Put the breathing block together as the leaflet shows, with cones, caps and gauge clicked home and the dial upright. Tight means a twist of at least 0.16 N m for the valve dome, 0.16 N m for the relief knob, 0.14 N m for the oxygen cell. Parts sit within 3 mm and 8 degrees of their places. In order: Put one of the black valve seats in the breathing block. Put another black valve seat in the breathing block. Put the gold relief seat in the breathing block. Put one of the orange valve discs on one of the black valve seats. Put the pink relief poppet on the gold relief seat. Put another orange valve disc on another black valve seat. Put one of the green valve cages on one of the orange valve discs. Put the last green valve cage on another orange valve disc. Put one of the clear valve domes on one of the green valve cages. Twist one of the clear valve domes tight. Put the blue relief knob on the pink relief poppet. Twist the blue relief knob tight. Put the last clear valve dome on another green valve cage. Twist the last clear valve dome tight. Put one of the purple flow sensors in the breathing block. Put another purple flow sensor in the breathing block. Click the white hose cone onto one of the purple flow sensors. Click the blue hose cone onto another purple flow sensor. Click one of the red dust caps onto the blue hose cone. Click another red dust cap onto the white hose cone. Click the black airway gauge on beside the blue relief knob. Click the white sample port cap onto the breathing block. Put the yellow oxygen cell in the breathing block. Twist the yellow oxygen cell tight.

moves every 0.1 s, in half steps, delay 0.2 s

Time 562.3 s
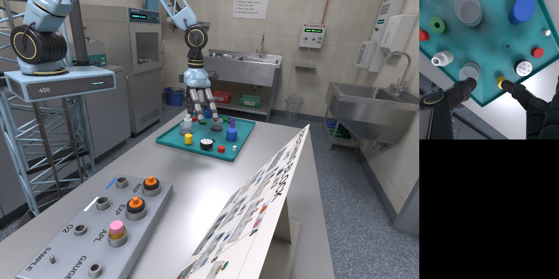C526 R494582476500600498545498411047t500463676i530625657m500534678r470625657e414428481

R528502631503538499500
R526512619503534499500
R520528602502530501500
R515556569502522501500
R510572539501512498500
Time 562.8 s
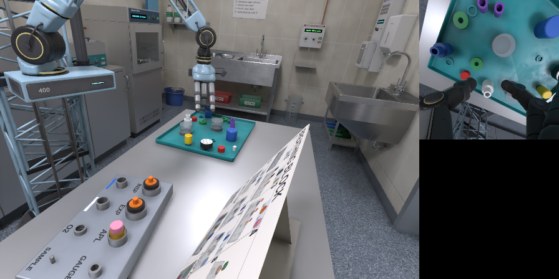C526 R501584512499600500510500400047t500463676i530625657m500534678r470625657e420431500

R503564514501504498500e534532508
R498540504e521520496
R498516499
hold
hold
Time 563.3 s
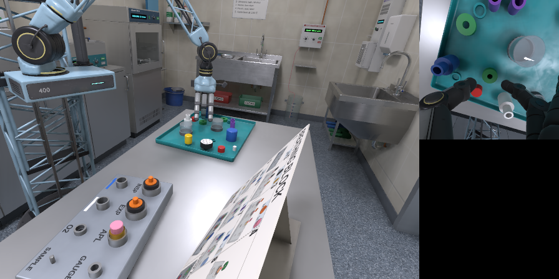C526 R503597520499600500501500400047t500463676i530625657m500534678r470625657e428439507

hold
hold
hold
R501506498
R501514498
R501526498
